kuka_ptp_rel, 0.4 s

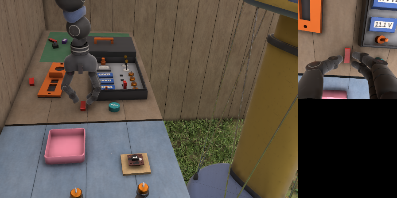R joints 73 41 -103 91 -66 -13 -20, 734 -271 844, -1 0 -100, -93 36 1, 25, tips 0 -25 177, 15 23 178, -15 23 179. Torso joints 915. Base. Camera 1038 614 1412, -48 -71 -52, -85 52 7

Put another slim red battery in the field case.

PTP_REL {A1 -0.88, A2 -0.40, A3 -0.17, A4 -1.14, A5 0.92, A6 -0.27, A7 -0.81}
GRIP(30.3)
